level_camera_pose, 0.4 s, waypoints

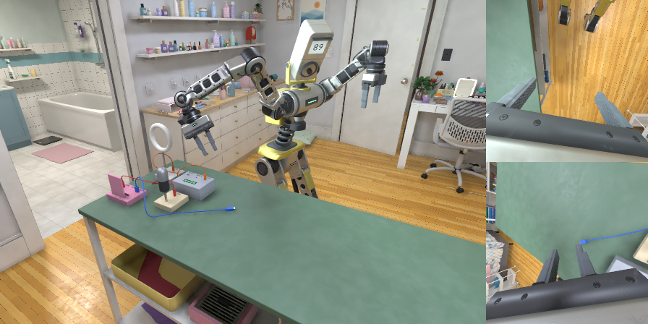R -133 410 1002, 44 84 -32, -90 44 -6, 32. L 524 287 1196, 0 100 0, 69 0 72, 110. Base. Camera 1485, -1 42 91, 100 2 0
R467603500544584468410544494032 L631572549500600500569500572110 B500500500

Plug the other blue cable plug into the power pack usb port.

R470612499555576466420535451032
